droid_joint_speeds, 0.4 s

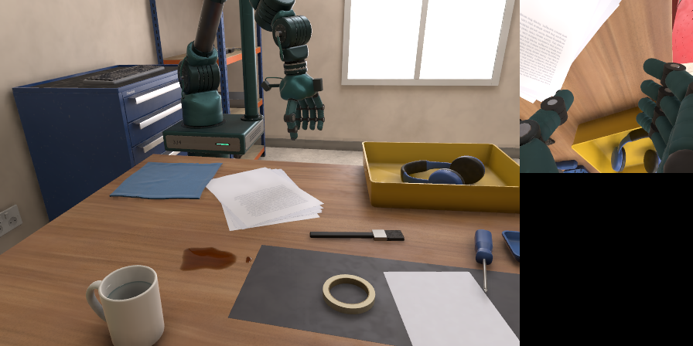R joints -49 30 103 -5 43 -111, 377 445 148, 0 10 -100, -96 29 3, 71, tips 0 -45 144, 35 44 147, 12 44 146, -12 44 146, -35 44 147. Camera 1375 607 436, -89 -25 -38, -26 97 -4

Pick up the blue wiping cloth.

[0.26, -0.17, 0.33, 0.06, -0.12, 0.60, 0.43, 0.000, 0.000, 0.000, 0.000, 0.000, 0.000, 0.000, 0.000, 0.000, 0.000, 0.000, 0.000, 0.000, 0.000, 0.000]
